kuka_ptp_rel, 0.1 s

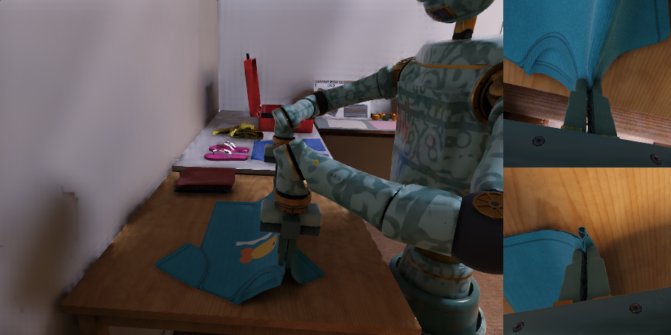R joints 74 33 -80 103 101 -109 13, 468 -128 90, 4 0 -100, -100 -1 -4, 4. L joints 61 51 -64 108 102 -111 -3, 466 262 90, 4 0 -100, -100 0 -4, 4. Torso joints 300. Base. Camera 511 789 485, 5 -93 -35, -100 -6 2

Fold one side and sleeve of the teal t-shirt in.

R: PTP_REL {A1 1.12, A2 0.17, A3 0.39, A4 0.34, A5 0.33, A6 -0.41, A7 0.28}
R: GRIP(0.0)
L: PTP_REL {A1 1.05, A2 0.16, A3 0.37, A4 0.38, A5 0.41, A6 -0.37, A7 0.27}
L: GRIP(0.0)
